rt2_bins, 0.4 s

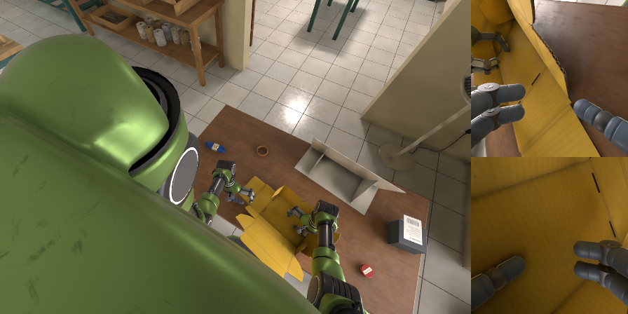R 413 -14 801, -12 54 -83, 35 81 48, 47, tips 0 -32 129, 12 31 131, -12 31 131. L 323 198 827, 15 -80 -58, -48 45 -75, 47, tips 0 33 129, 12 -31 131, -12 -32 130. Base. Camera 77 48 1810, 35 34 -88, 70 -72 0

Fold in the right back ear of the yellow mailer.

0 128 128 128 128 128 128 135 128 128 128 128 128 128 128 128 128 129 100 124 128 128 128 160 128 128 128 128 128 128 128 128 128 128 128 128
